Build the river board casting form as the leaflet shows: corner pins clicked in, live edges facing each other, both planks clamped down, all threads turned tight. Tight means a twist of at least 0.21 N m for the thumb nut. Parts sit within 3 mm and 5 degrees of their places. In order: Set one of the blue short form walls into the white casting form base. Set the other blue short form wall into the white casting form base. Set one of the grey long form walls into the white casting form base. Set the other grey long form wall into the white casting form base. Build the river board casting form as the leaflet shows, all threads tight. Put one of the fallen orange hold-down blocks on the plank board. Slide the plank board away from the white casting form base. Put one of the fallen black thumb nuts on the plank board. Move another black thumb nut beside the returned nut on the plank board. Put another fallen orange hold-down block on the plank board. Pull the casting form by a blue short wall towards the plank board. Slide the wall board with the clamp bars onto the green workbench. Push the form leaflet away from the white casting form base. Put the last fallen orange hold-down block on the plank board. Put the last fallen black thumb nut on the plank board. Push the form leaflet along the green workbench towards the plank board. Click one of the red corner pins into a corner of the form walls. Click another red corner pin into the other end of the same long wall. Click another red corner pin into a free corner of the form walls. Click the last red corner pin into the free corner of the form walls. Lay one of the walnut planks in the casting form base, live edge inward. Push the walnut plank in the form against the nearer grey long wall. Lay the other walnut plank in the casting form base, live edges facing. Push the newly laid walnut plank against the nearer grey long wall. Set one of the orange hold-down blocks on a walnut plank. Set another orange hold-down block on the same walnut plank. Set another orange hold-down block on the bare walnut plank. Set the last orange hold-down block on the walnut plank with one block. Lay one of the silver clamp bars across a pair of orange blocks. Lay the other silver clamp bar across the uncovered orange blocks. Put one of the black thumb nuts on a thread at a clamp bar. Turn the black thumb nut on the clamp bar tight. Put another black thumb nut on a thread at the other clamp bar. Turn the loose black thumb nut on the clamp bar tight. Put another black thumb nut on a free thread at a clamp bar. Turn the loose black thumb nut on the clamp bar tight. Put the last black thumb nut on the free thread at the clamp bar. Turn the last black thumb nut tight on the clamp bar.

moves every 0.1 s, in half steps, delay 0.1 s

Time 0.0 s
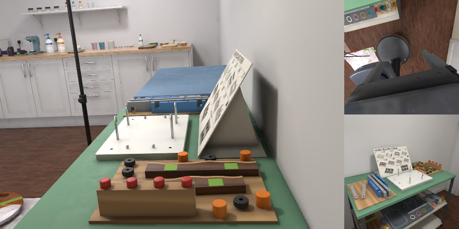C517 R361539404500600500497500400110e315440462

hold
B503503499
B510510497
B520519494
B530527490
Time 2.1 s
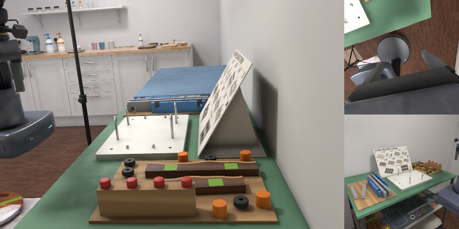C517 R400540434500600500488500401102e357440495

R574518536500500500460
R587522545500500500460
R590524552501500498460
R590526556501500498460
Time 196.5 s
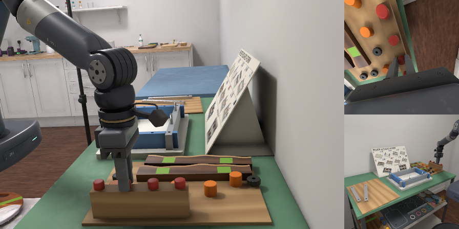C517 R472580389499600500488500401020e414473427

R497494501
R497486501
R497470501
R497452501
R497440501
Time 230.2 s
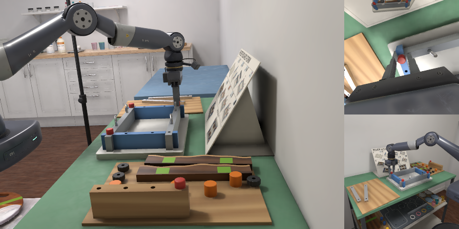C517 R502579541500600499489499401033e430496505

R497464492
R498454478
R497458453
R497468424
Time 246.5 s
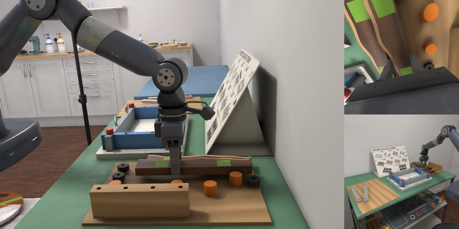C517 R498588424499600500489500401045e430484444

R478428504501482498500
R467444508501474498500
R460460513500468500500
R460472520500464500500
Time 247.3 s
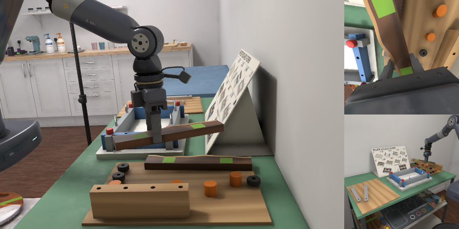C517 R485571431500600500533500406045e417466449

R476492542500464500500
R478492547500464500500
R482490552500464500500
R487490556500464500500
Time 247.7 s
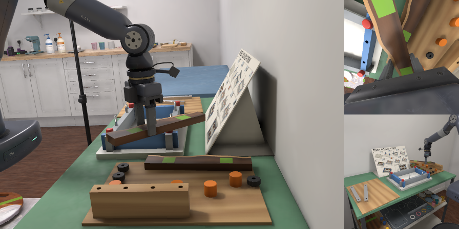C517 R480570441499600500557500418045e413462454

R489492560501464498500
R494492564503464499500
R495490570502464501500
R500490574500464500500
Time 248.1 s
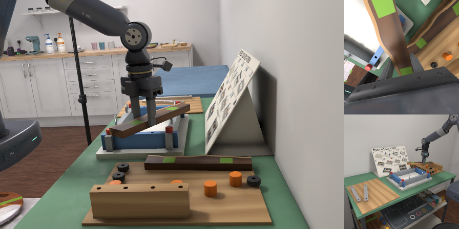C517 R478568455499600500578501437045e411459460

R502490578501464498500
R508492585501464498500
R511494587500464500500
R513500592502464501500
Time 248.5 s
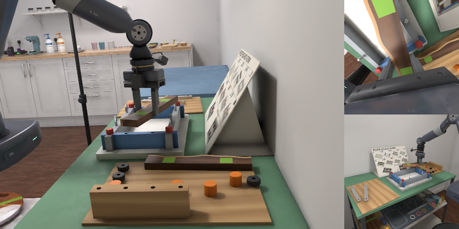C517 R479567470500600500591500458045e410458468

R515508591502466501500
R516522583501470498500
R512536560501478498500
R507538535503488499500
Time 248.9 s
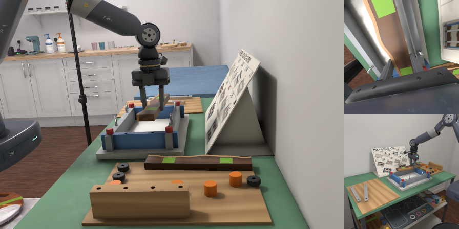C517 R483571492500600499599500485045e414463477

R502530517503494499500
R500518504
R497510501500500500500
R498502499
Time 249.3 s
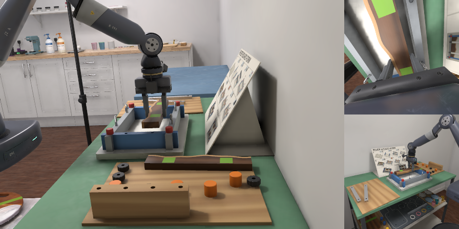C517 R484577495500600500599500489045e418467480

hold
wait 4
R497496496
hold
hold
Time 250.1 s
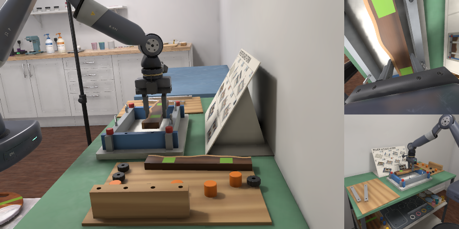C517 R484577495499600500599501489045e418467481

R498498499
hold
R498500499
R498506499
R498510499
R498512499
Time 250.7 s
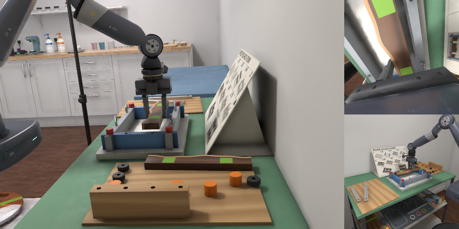C517 R484578495499600500599501489045e419467481

R498516499
R498522499
R498532499
R498540499
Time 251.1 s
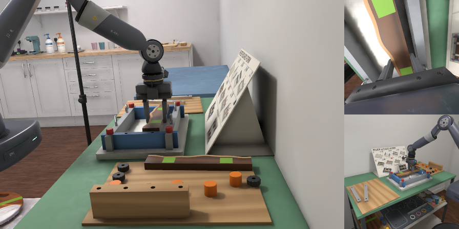C517 R484583495499600500599501489045e420469481

R498538499
R496524498
R496514498
R498504499
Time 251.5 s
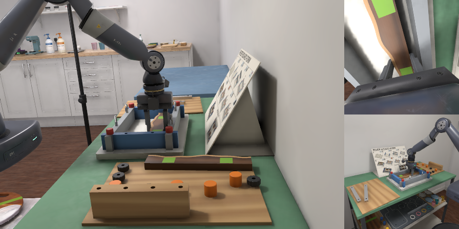C517 R484590495499600500599501489045e424473482

R498500499
hold
hold
R498500499500500500510
R498500499500500500507
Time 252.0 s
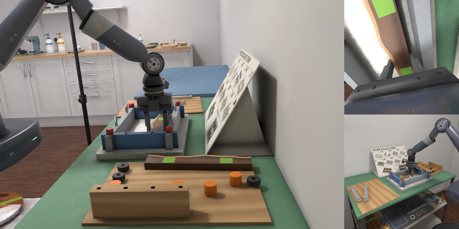C517 R484591495499600500599500489046e424474482

hold
hold
R499492497
R499482497
R498474499
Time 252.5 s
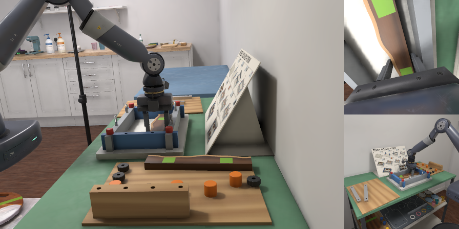C517 R484591495499600500599501489052e424474482

R498472499
R496478498
hold
hold
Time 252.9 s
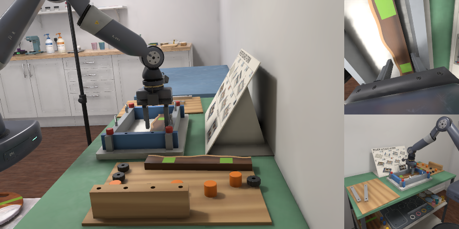C517 R484586495500600500599500489052e422471481

hold
hold
R495498506501500498460
R489498512501500498460
R485498515500500500460
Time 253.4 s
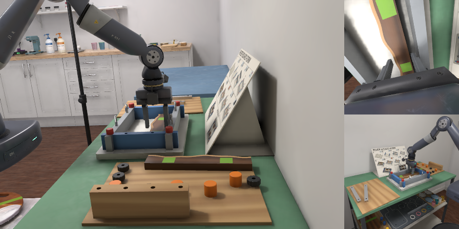C517 R483586496500600500599500489048e421471481

R485500517500500500461
R484500519
R485498517
R485498517
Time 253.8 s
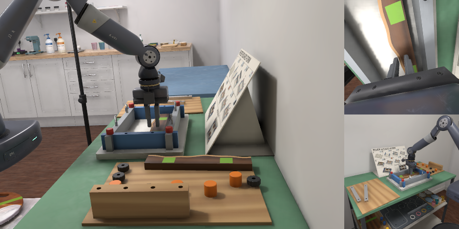C517 R480586500500600500599500489012e420470484

R485498517
R484498519
R482500518
R483500516
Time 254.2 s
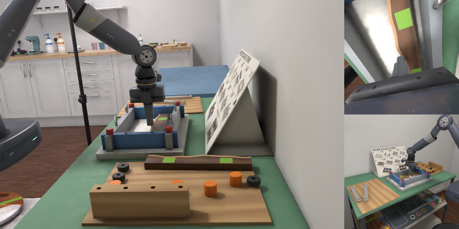C517 R478586503500600500599500489000e418469486

R485498517
R487498516
R488500514
R492500507
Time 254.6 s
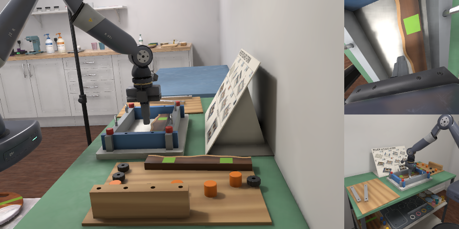C517 R475586507500600500599500489000e417468488

hold
hold
R498506499
R498514499
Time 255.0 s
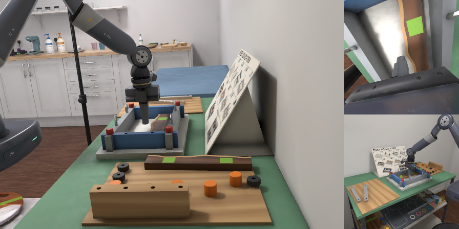C517 R473586509500600500599500489000e417468488

R501518498
R504518497
R513512498
R522502498
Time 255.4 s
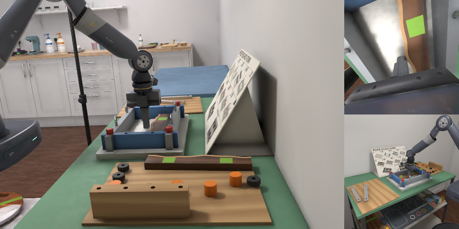C517 R474591509500600500599500489000e419470489

R522498496
R518498496
R513498496
R511498497
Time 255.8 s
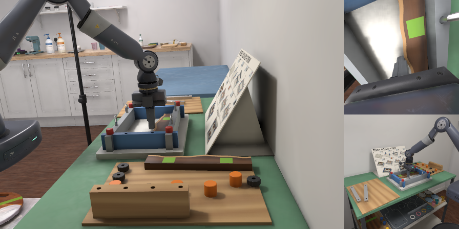C517 R479591508500600500599500489000e421472489

R505498498500500500500
hold
R494496499
R487494500
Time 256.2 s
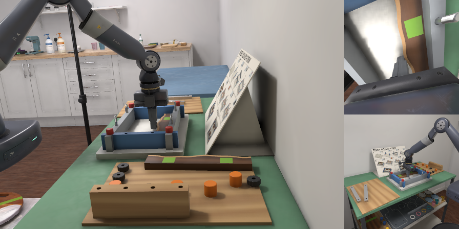C517 R480591508500600500599500489000e422473489

R489486499
R496478498
R498476499
R498478499
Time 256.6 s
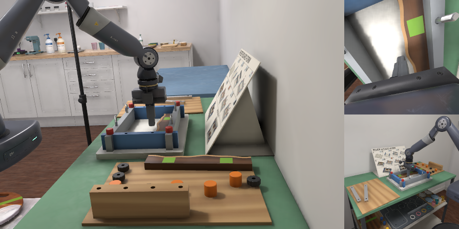C517 R479587508500600500599500489000e420471488

R498486499
R498492499
hold
hold
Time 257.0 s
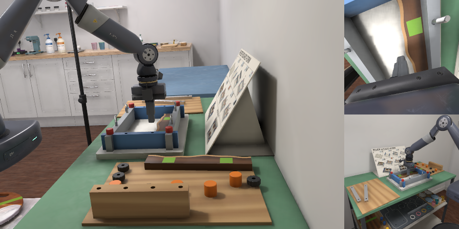C517 R479585508500600500599500489000e419470488

hold
R497484496500500500540
R498468495500502500540
R506450485500508500540
R512440472500516500540
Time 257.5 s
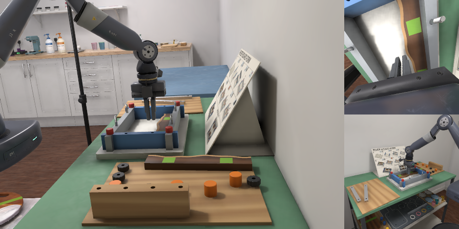C517 R479582508500600500599500488012e417468487

R519446458500526500540
R525460448500534500534
R530478443500536500500
R530488441500538500500
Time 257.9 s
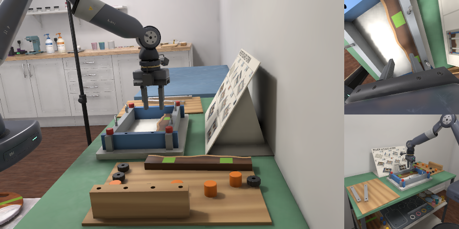C517 R483571500500600500596500470048e415465482

R529496441500538500500
R528500442500536500500
R530504443500538500500
R528506442500538500500
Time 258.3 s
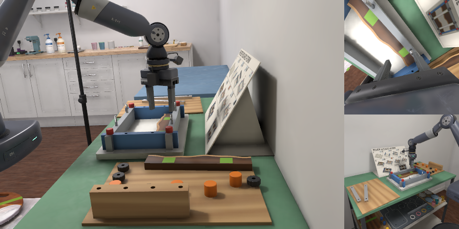C517 R490570488499600500583501445064e419467476

R527504444498536499500
R528504442498538499500
R530504443501538498500
R528506442501536498500
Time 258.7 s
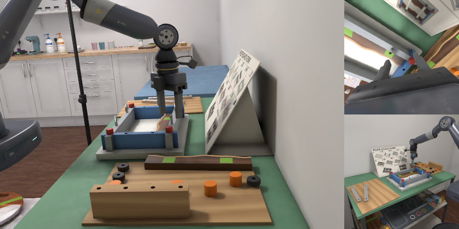C517 R496571477499600500567500425064e423471471

R528506442500536500500
R528506442500538500500
R528504442500538500500
R528504442498538499500
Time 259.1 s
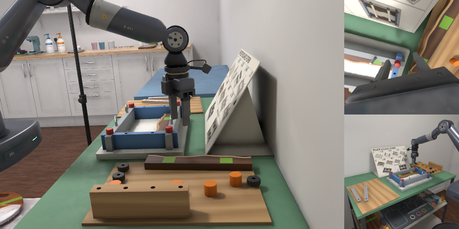C517 R503573463499600500540501408064e428476464

R528504442498538499500
R530506443500536500500
R530510443500536500500
R528514442500538500500
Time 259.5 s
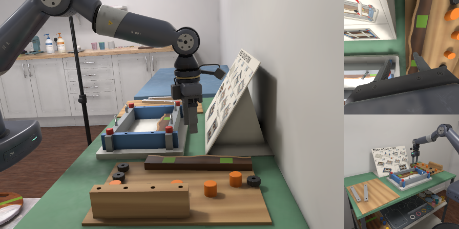C517 R510574450499600500512500401064e432483458

R524526449500534500500
R522538457499528497500
R512536472499518497500
R504526488
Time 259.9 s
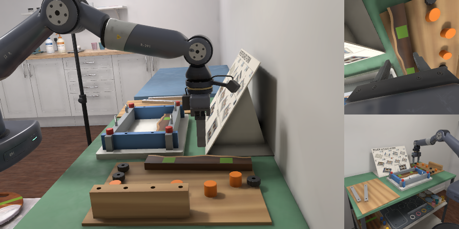C517 R516580439499600500486500401064e437494452

R500516496500502500500
R500506500
hold
hold
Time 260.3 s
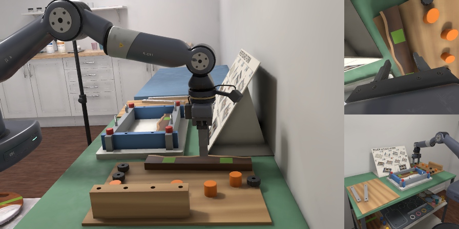C517 R517584438499600500483500401064e438497452

hold
R498498499
R498500499
R498510499
R498520499
R497530501
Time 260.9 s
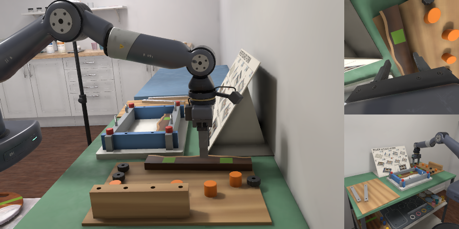C517 R517586438500600500483500401064e439497452

R497536501
R498532499
R498522499
R498510499
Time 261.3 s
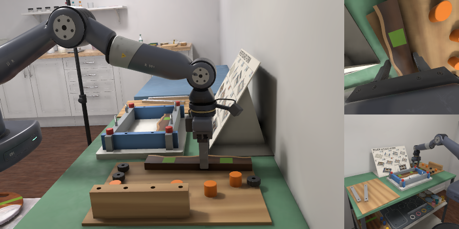C517 R517593438499600500483500401064e440501451

R498504499
hold
hold
hold
R498498499500500500460
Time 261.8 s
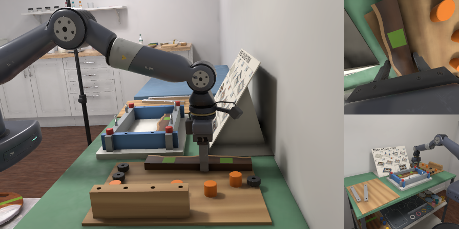C517 R517595438500600500483500401064e440502451

R498498499500500500460
R497498501500500500460
R497498501500500500490
R497490501500500500490
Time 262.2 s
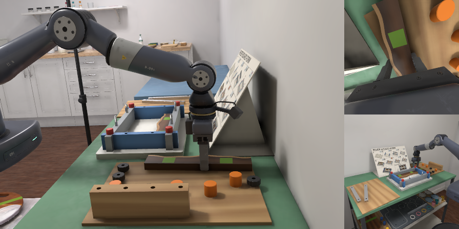C517 R517595438499600500483500401054e440502451

R498476499500500500490
R495452504500502500500
R489428512500508500500
R476418528500518500500
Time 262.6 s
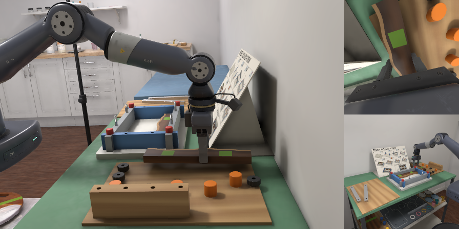C517 R516588438499600500481500402054e439499452

R466424543500528500500
R459440553500536500500
R455458556500538500500
R453472556502538501500
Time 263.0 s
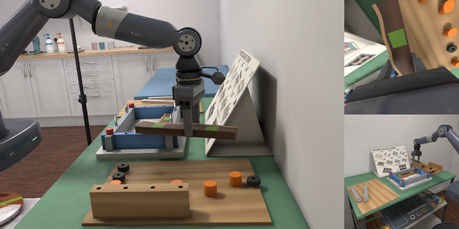C517 R509573448500600500460500409054e432483457

R454480557502538501500
R455486556500538500500
R456490554499538502500
R455494556502538501500
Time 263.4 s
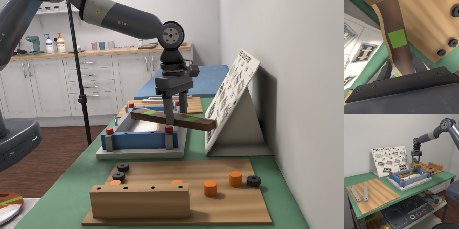C517 R499570461500600499435500424054e425472463

R454496557502538501500
R453498556500538500500
R455500556500538500500
R455502556502538501500
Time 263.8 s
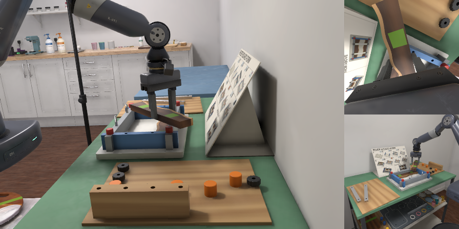C517 R490570473500600499416500446054e419466469

R455500556502538501500
R454500557500538500500
R455500556500538500500
R455500556500538500500
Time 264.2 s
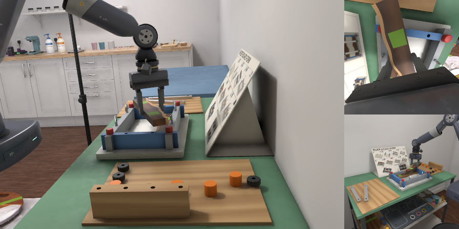C517 R480570486500600499404500473054e413461475

R455500556502538501500
R456506554502536501500
R459518549500534500500
R470524536500526500500
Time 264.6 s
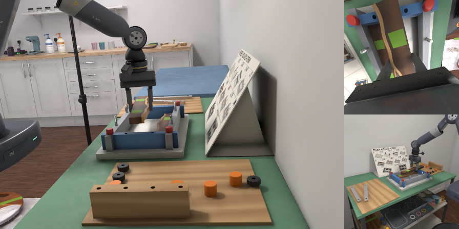C517 R472571497500600500400500498054e408459480

R484526519502514501500
R493520505
R496510500
R497500501501500498500
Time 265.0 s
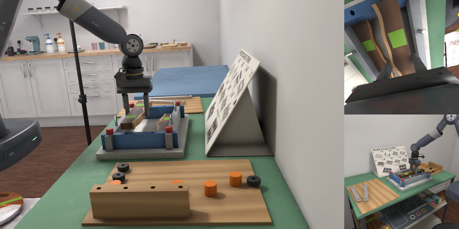C517 R468577502499600500401499511054e409460483

R498498499
hold
R499498497500500500500
hold
R498500499
R496504498
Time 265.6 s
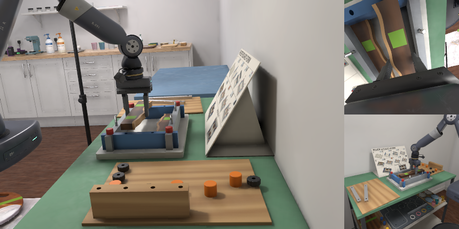C517 R468577502500600500401500511054e409460483

R496508498
R498512499
R498516499
R498524499
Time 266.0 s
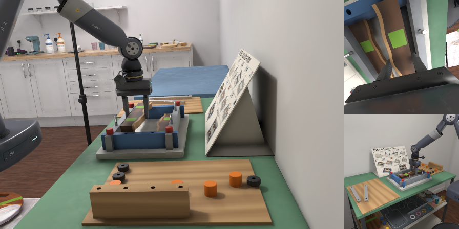C517 R468580502500600500401500511054e410461484

R499532497
R499540497
R498538499
R498524499
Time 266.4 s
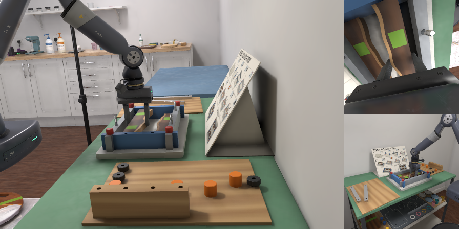C517 R467587502500600500401500511054e414464485

R498512499
R498506499
hold
hold
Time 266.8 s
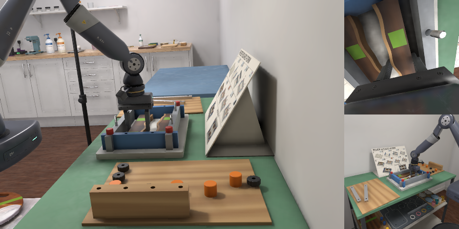C517 R467591502500600500401500511054e416466486

R498500499500500500510
R498500499500500500507
hold
hold
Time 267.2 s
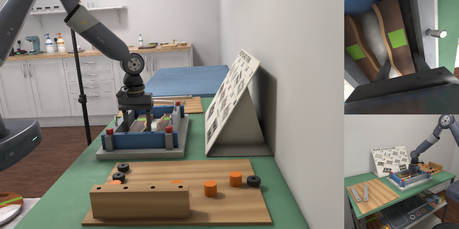C517 R467591502500600500401500511061e416467486

R499492497
R499482497
R498474499
R498472499
